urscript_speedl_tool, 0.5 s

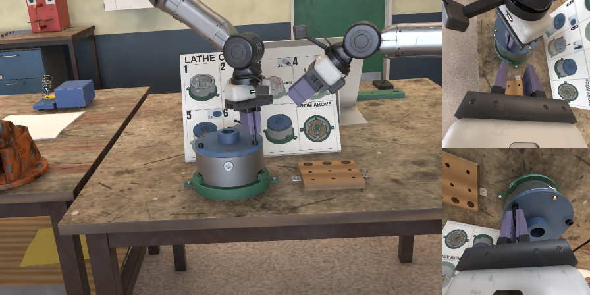R 43 354 1082, 4 100 -8, -90 0 -44, 5. L 146 278 1066, -74 64 18, 24 0 97, 30. Base. Camera 499, -2 34 94, 100 7 0

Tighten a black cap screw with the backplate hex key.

speedl(in_tool([0.007, -0.002, 0.005, -0.01, -0.13, 0.24]), a=5) # right
rq_move(255) # right
speedl(in_tool([0.000, 0.000, 0.000, 0.00, 0.00, 0.00]), a=5) # left
rq_move(175) # left
set_base([0.000, 0.000, 0.000])
